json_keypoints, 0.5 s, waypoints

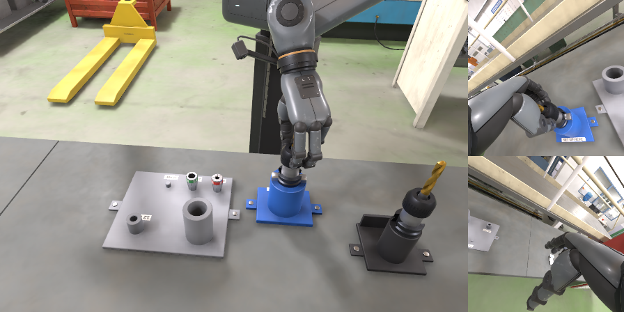R 560 -231 344, 0 0 -100, 100 0 0, 96, tips 17 -13 122, 29 106 124, 6 107 125, -18 107 121. L 572 286 150, -1 0 -100, -68 -73 1, 33, tips 16 -22 123, 26 -72 124, 6 -72 124, -13 -41 59. Base. Camera 1011 411 519, -66 -37 -65, -50 87 2
{"right": {"points": [560.3, -230.7, 463.5, 502.2, -230.6, 343.6, 618.2, -230.5, 343.5], "thumb": [16.8, -12.7, 121.9], "index": [29.1, 105.9, 123.5], "middle": [5.6, 107.0, 124.6], "ring": [-18.0, 106.8, 121.1]}, "left": {"points": [572.3, 286.0, 270.1, 553.6, 266.4, 150.2, 589.6, 305.1, 150.0], "thumb": [16.3, -22.3, 123.4], "index": [25.8, -71.7, 124.4], "middle": [5.6, -71.6, 124.2], "ring": [-13.3, -40.5, 58.8]}, "base": [0.0, 0.0, 0.000]}

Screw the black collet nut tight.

{"right": {"points": [560.5, -230.6, 463.3, 502.5, -230.6, 343.4, 618.5, -230.6, 343.3]}, "left": {"points": [571.2, 286.0, 270.9, 552.1, 289.2, 151.0, 589.4, 282.5, 150.8], "thumb": [20.5, -51.4, 113.5], "index": [24.8, -55.7, 120.4], "middle": [5.6, -56.7, 119.3], "ring": [-13.4, -42.5, 56.6]}}
